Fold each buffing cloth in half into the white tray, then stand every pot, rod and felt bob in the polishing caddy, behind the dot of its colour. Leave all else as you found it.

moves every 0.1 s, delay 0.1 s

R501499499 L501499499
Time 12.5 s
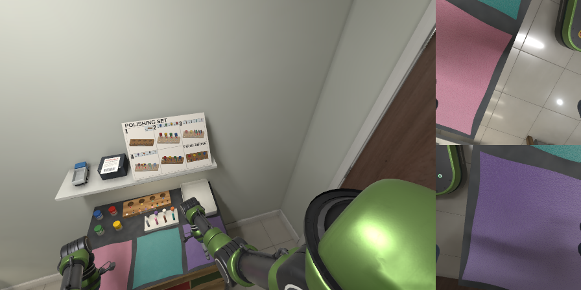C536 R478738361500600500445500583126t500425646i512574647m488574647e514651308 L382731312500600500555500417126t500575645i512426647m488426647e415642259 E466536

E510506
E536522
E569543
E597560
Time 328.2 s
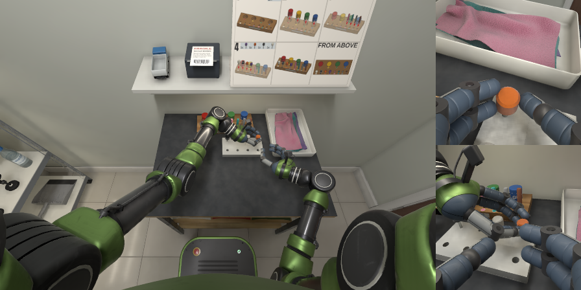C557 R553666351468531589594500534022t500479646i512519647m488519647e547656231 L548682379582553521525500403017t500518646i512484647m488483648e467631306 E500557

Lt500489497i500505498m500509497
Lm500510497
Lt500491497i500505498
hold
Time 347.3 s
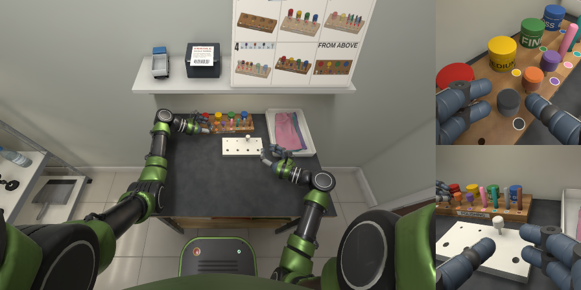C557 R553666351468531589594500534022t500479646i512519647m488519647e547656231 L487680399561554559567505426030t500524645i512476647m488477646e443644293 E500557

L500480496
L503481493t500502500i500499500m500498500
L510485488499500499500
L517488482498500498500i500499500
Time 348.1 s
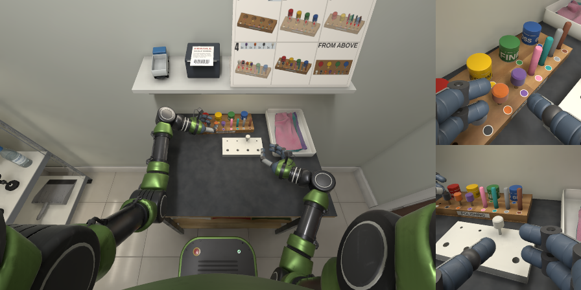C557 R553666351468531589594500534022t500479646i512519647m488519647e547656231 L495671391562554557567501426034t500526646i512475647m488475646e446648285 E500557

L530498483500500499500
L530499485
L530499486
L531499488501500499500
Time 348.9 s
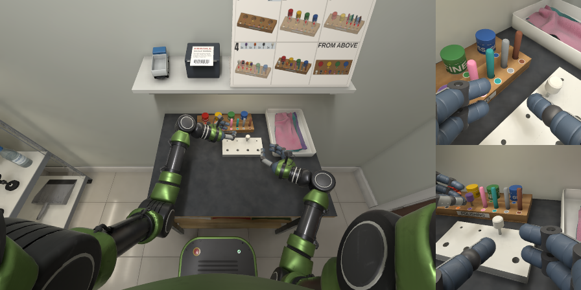C557 R553666351468531589594500534022t500479646i512519647m488519647e547656231 L517671381563553557567500426034t500526646i512475647m488475646e452651279 E500557

L535500493
L537501493
L536503494
L530506495
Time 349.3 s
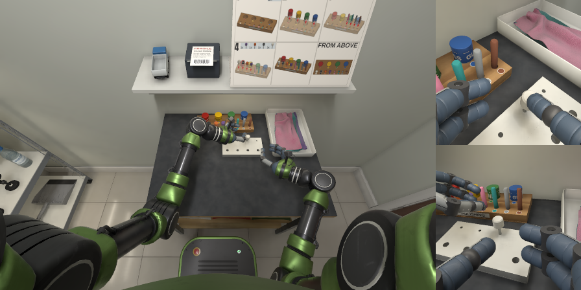C557 R553666351468531589594500534022t500479646i512519647m488519647e547656231 L529671379563553557567500426034t500526646i512475647m488475646e456650279 E500557

L519513497
L509519498
L503522498
L500520499
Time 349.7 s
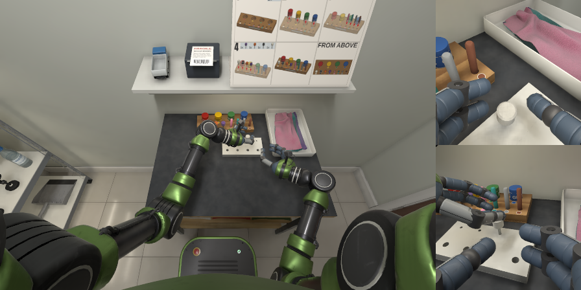C557 R553666351468531589594500534022t500479646i512519647m488519647e547656231 L535675379563553557567500426034t500526646i512475647m488475646e457650279 E500557

L500515499
L499510499
L499505499
hold
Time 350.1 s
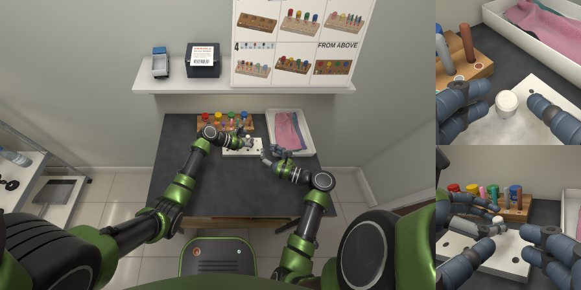C557 R553666351468531589594500534022t500479646i512519647m488519647e547656231 L536682378563553557567500426034t500526646i512475647m488475646e457650279 E500557

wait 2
Lt500498500i500501500m500501500
Lt500495499i500504499m500503500
L499499498t500499500i500501500m500501500
Lt500496499i500504499m500503499
Lt500496500i500504500m500504500
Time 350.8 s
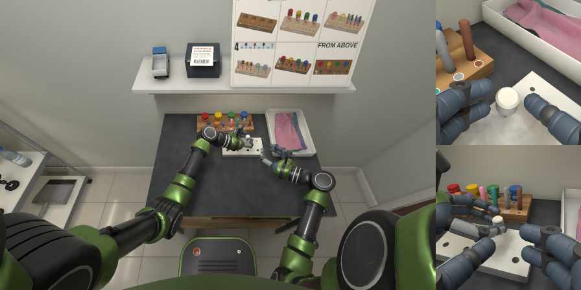C557 R553666351468531589594500534022t500479646i512519647m488519647e547656231 L535682378563553557567500426029t500523645i512477646m488476646e457650279 E500557

hold
Lt500497501i500504501m500503501
Lt500496500i500504500m500504500
Lt500496500i500505500m500505500
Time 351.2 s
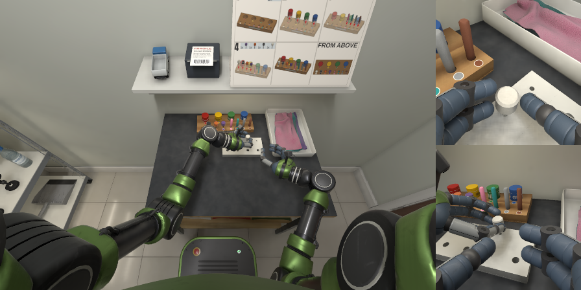C557 R553666351468531589594500534022t500479646i512519647m488519647e547656231 L535682378563553557567500426022t500519645i512481646m488480646e457650279 E500557

Lt500495500i500505500m500505500
Lt500499500i500501500m500501500
Lt500496498i500503499m500502499
Lt500493497i500505498m500505498
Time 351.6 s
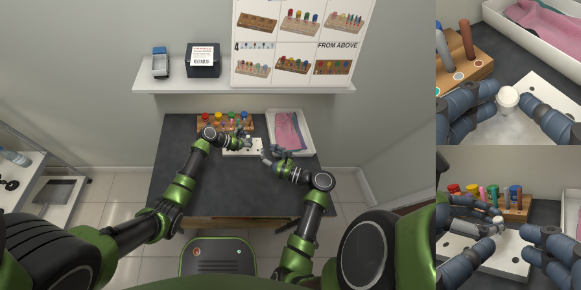C557 R553666351468531589594500534022t500479646i512519647m488519647e547656231 L535682378563553557567500426017t500518646i512483647m488482647e457650279 E500557

Li500506498
Lt500493498i500507498m500506498
hold
hold
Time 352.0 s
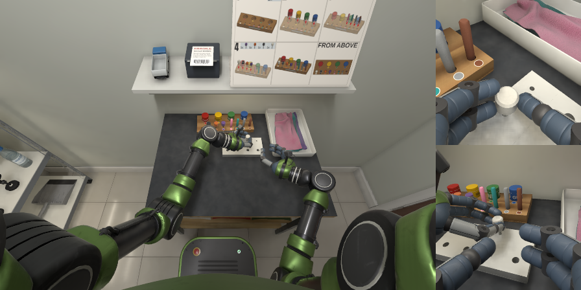C557 R553666351468531589594500534022t500479646i512519647m488519647e547656231 L535682378563553557567500426016t500516645i512484647m488483647e457650279 E500557

L500497499
L500495499
L500492499
L500490499
L499488499
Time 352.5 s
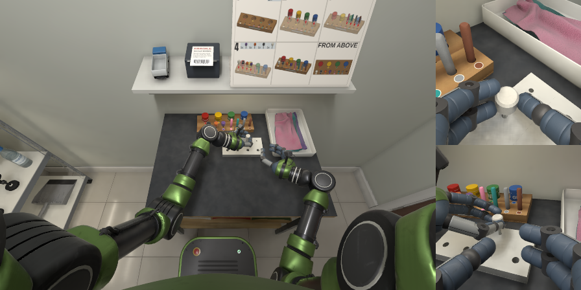C557 R553666351468531589594500534022t500479646i512519647m488519647e547656231 L536680378563553557567500426016t500516645i512484647m488483647e457650279 E500557

L499486499
L499487499
L500488499
L499488499
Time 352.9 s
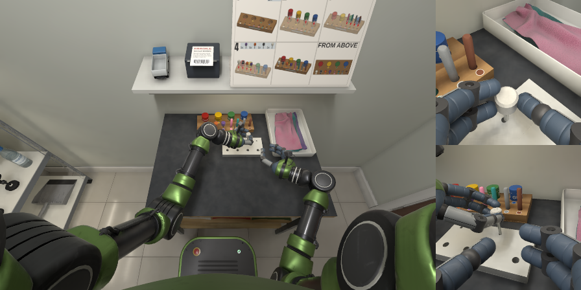C557 R553666351468531589594500534022t500479646i512519647m488519647e547656231 L535676378563553557567500426015t500516645i512484647m488483647e457650279 E500557

L497487500
L487488502
L475490505
L465493507
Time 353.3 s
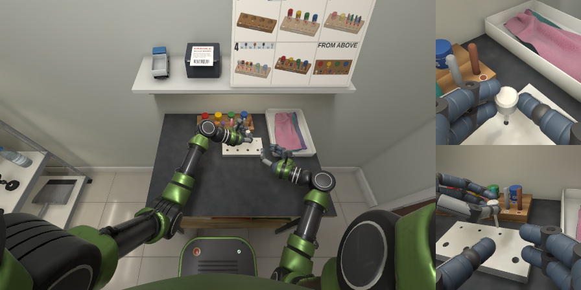C557 R553666351468531589594500534022t500479646i512519647m488519647e547656231 L532672379563553557567500426015t500516645i512484647m488483647e456650279 E500557

L460495508
L459497507
L460499507
L462499506500499500500
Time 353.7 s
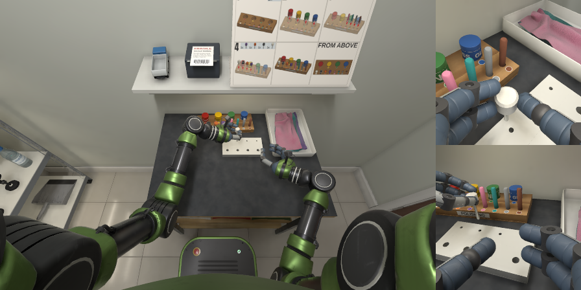C557 R553666351468531589594500534022t500479646i512519647m488519647e547656231 L519671382563553557567500426015t500516645i512484647m488483647e452650279 E500557

L463499506
L463498506
L463498507500499501500
L463499507499499501500
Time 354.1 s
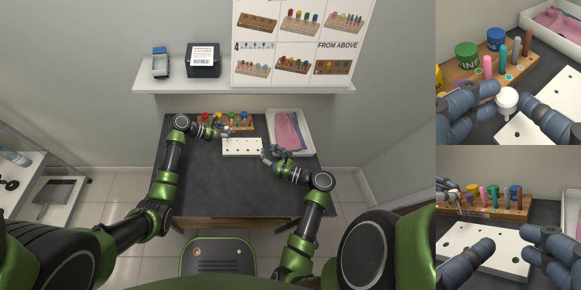C557 R553666351468531589594500534022t500479646i512519647m488519647e547656231 L506671384562553557568500426015t500516645i512484647m488483647e449650280 E500557

L463499507
L462500508
L462500509499500501500
L462500510
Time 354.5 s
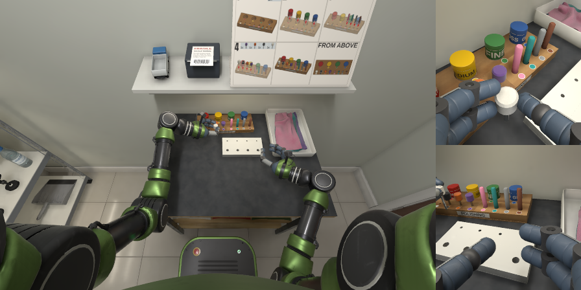C557 R553666351468531589594500534022t500479646i512519647m488519647e547656231 L493671387562554557568499427015t500516645i512484647m488483647e445650282 E500557

L464500512
L469501515502500502500
L474502519504500503500
L481504520
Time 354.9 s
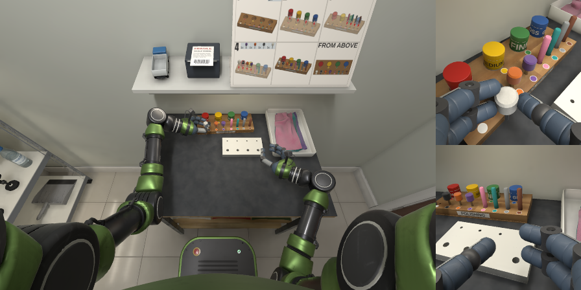C557 R553666351468531589594500534022t500479646i512519647m488519647e547656231 L482672392561554558568502427015t500516645i512484647m488483647e442647287 E500557

L486507517503500502500
L492508512
L495507507
L497504503
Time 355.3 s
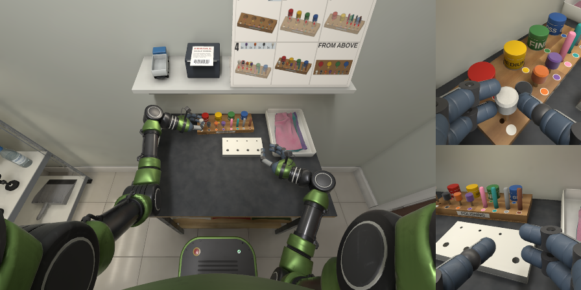C557 R553666351468531589594500534022t500479646i512519647m488519647e547656231 L478674397560554559568505427015t500516645i512484647m488483647e440645291 E500557

L499501501500499500500
L500500499
hold
hold
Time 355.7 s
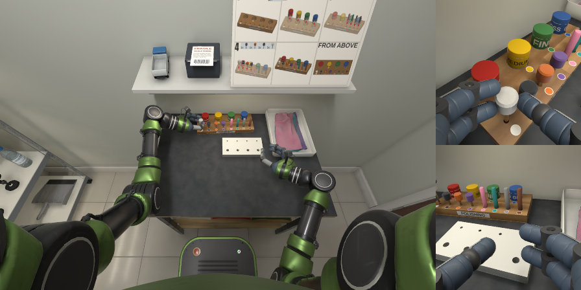C557 R553666351468531589594500534022t500479646i512519647m488519647e547656231 L478675398560554559568504427015t500516645i512484647m488483647e440645292 E500557

hold
L500500499501500501500i500507497m500506498
L500501499
hold
L500501499501500500500
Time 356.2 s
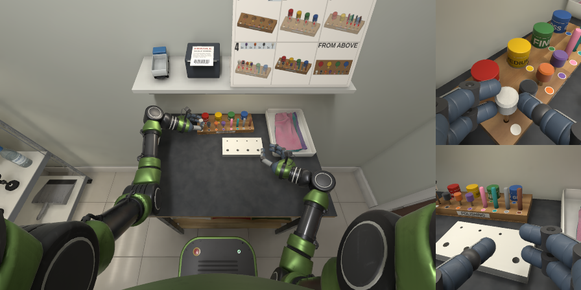C557 R553666351468531589594500534022t500479646i512519647m488519647e547656231 L478675398559554560568506427015t500516645i512485647m488483646e440645291 E500557

L500502499
L500502499
L499503499
L500504499
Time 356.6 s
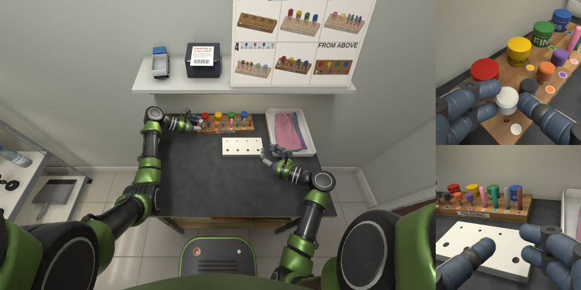C557 R553666351468531589594500534022t500479646i512519647m488519647e547656231 L478676398559554560568506427015t500516645i512485646m488483646e440645291 E500557

L500505499
L500506499
L500506499
L500507499
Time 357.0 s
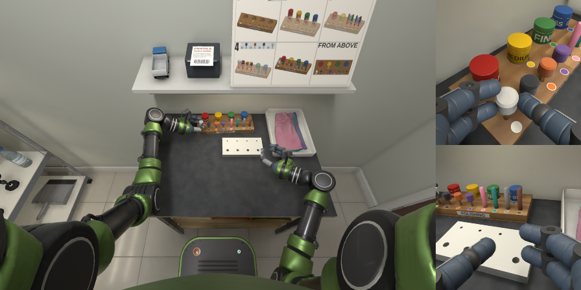C557 R553666351468531589594500534022t500479646i512519647m488519647e547656231 L478678398559554560568506427015t500516645i512485646m488483646e440645291 E500557

L500506499
L500506499
L500504499
L500503499
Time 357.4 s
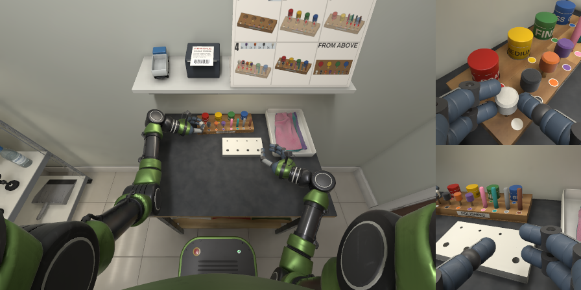C557 R553666351468531589594500534022t500479646i512519647m488519647e547656231 L478681398559554560568506427015t500516645i512485646m488483646e440645291 E500557

hold
hold
hold
Lt500495498i500505498m500505498
Lt500498500i500502500m500502500
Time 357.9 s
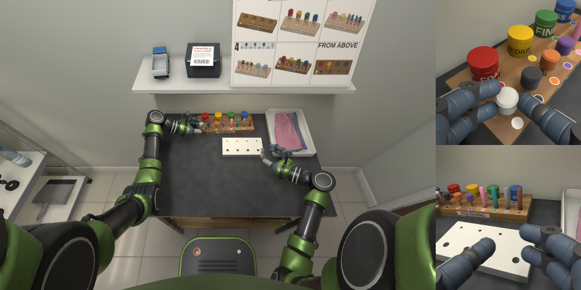C557 R553666351468531589594500534022t500479646i512519647m488519647e547656231 L478681398559554560568506427015t500516645i512485646m488483646e440645291 E500557

Lt500501500i500499500m500499500
Lt500502500i500498500m500498500
Lt500503500i500497500m500496500
Lt500504500i500496500m500495500
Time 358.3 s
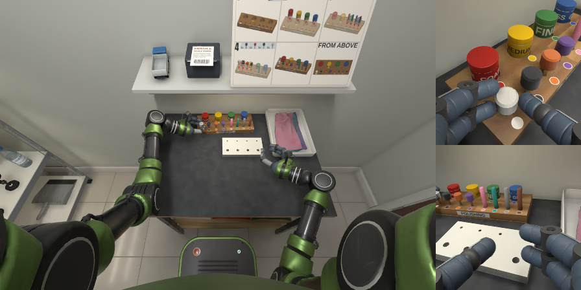C557 R553666351468531589594500534022t500479646i512519647m488519647e547656231 L478681398559554560568506427019t500518646i512482647m488481647e440645291 E500557

Lt500506500i500494500m500495500
Lm500497500
hold
hold
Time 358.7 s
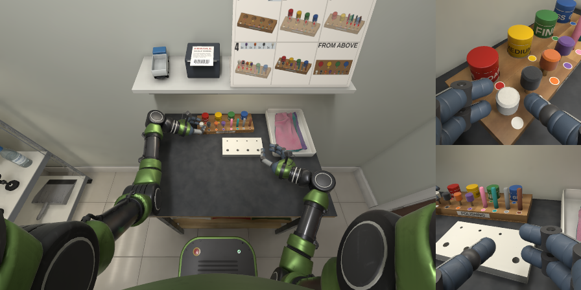C557 R553666351468531589594500534022t500479646i512519647m488519647e547656231 L478681398559554560568506427030t500524646i512477647m488477647e440645291 E500557

hold
hold
Ri500501500m500501500 L500496499
Rt500497500i500504500m500504500 L500493499
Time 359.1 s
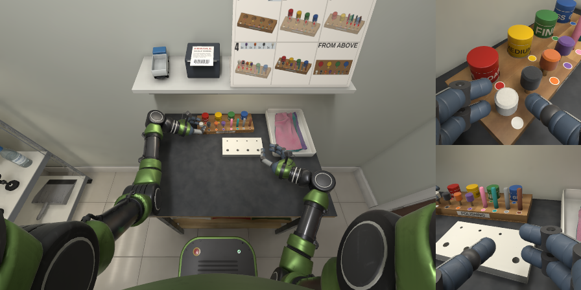C557 R553666351468531589594500534022t500479646i512519647m488519647e547656231 L478681398559554560568506427031t500524646i512477647m488477647e440645291 E500557

Rt500496500i500505500m500504500 L499487498
Ri500503500 L498482497
Rt500496499i500505500m500504500 L496478495500499500500
Ri500503500 L494478491499498500500t500503500i500497500m500497500
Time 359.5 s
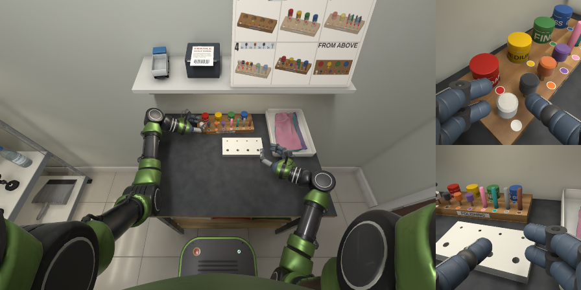C557 R553666351468531589594500534031t500475646i512524647m488523647e547656231 L477676397559554560569506427031t500524646i512477647m488477647e440646290 E500557

Rt500495500i500505500m500505500 L491481483498495499500
L488484475497491497500t500504500i500497500m500497500
Rt500495500i500505500m500505500 L486487468497488497500t500504500i500496500m500496500
L485487465498486497500
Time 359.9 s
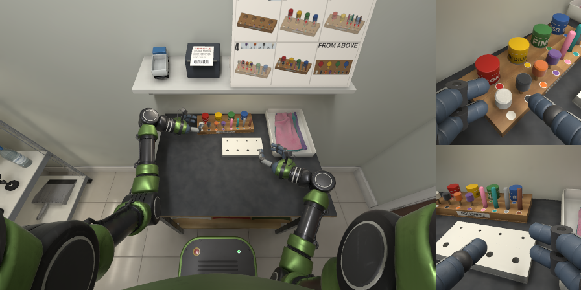C557 R553666351468531589594500534041t500470646i512529647m488528647e547656231 L473670390555554564575502434038t500529646i512473647m488473647e440650281 E500557

Rt500495500i500505500m500505500 L486488465498486497500t500505500i500495500m500495500
L488489466499487497500t500503500
Rt500495500i500506500m500506500 L490489467500487498500t500505500i500495500m500495500
Ri500504500m500504500 L491489467501487499500
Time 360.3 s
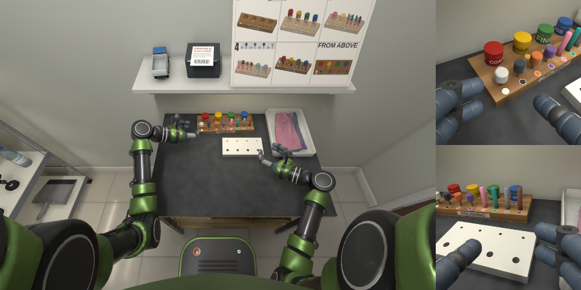C557 R553666351468531589594500534051t500465646i512534647m488533647e547656231 L469666379545554571585499447048t500533646i512468647m488468647e441655266 E500557

Rt500494500i500506500m500506500 L492489466501487499500t500506500i500494500m500494500
Rt500496500i500503500m500504500 L493490466502487499500t500503500i500496500m500496500
Rt500495500i500505500m500506500 L494490466502487499500t500506500i500494500m500494500
Rm500504500 L495491467502487499500t500504500i500496500m500496500
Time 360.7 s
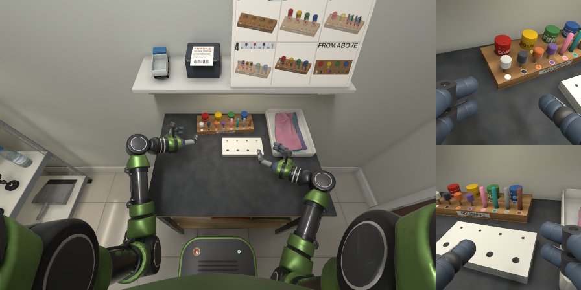C557 R553666351468531589594500534062t500460646i512539647m488539647e547656231 L466663368534553578592499461059t500538646i512463647m488463647e444657249 E500557

Rt500495500i500506500m500505500 L496492470503489500500t500507500i500493500m500493500
Ri500504500 L497494474503491500500t500504500i500496500m500496500
Rt500495500i500506500m500505500 L498496481502493500500t500506500i500493500m500493500
Rt500496500i500504500 L499497488501495500500
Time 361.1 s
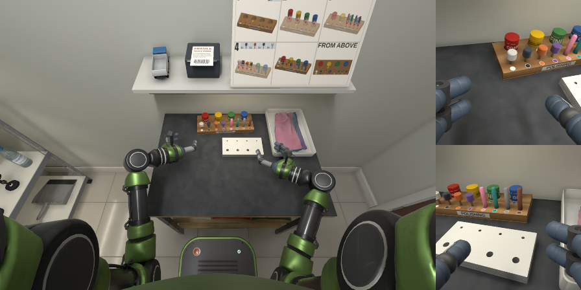C557 R553666351468531589594500534073t500455646i512544647m488544647e547656232 L464661359524550583596500472071t500545646i512456647m488456647e446657236 E500557

hold
L500499497m500499500
hold
hold
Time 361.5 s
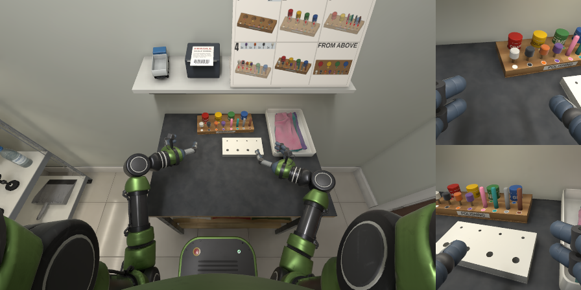C557 R553666351468531589594500534077t500452646i512547647m488546647e547656231 L464661358522550584597500474077t500548646i512453647m488453647e446656234 E500557

hold
hold
hold
hold
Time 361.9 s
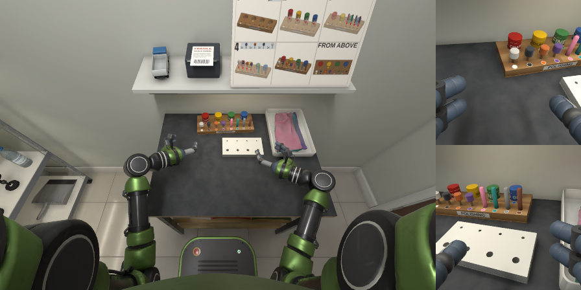C557 R553666351468531589594500534078t500452646i512547647m488546647e547656231 L464660358522550584597500474077t500548646i512453647m488453647e446656234 E500557

hold
hold
hold
hold
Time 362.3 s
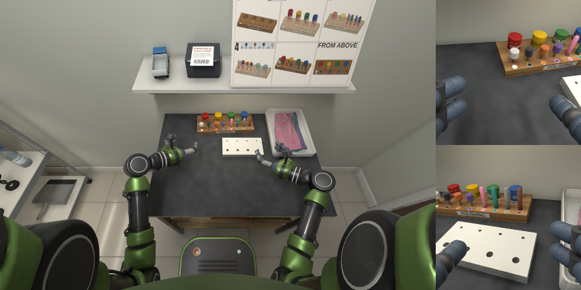C557 R553666351468531589594500534078t500452646i512547647m488546647e547656231 L464660358522550584597500474077t500548646i512453647m488453647e446656234 E500557

done
